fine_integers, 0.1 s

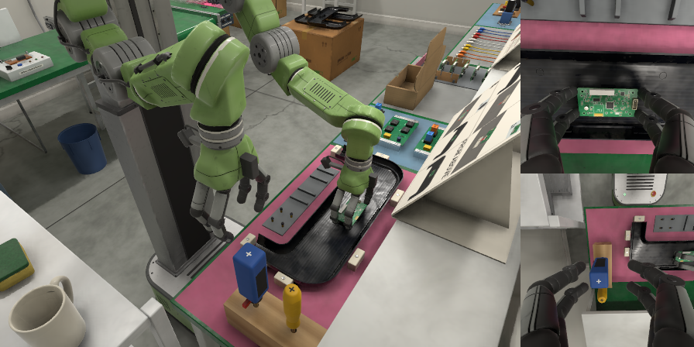R 497 -288 1058, 0 0 -100, -1 100 0, 60, tips 18 -38 147, 18 38 147, -18 38 147, -18 -38 147. L 551 65 803, 0 0 -100, -1 100 0, 85, tips 18 51 147, 18 -51 146, -18 -50 146, -18 51 147. Base. Camera 798 -567 1477, -50 58 -64, 79 61 -7
49669,-28767,105849,127,-31401,-25,5979,1842,-3811,14663,1842,3768,14673,-1842,3768,14673,-1842,-3768,14673,55075,6453,80275,117,-31405,-73,8544,1843,5088,14676,1842,-5056,14647,-1842,-5049,14634,-1842,5084,14653,0,0,0

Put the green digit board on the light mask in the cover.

49674,-28757,105843,128,-31407,-25,6017,1842,-3815,14664,1842,3756,14681,-1842,3757,14681,-1842,-3756,14681,55096,6501,79788,124,-31422,-64,7064,1843,4871,14687,1842,-4727,14662,-1842,-4716,14648,-1842,4745,14667,11,-1,-1
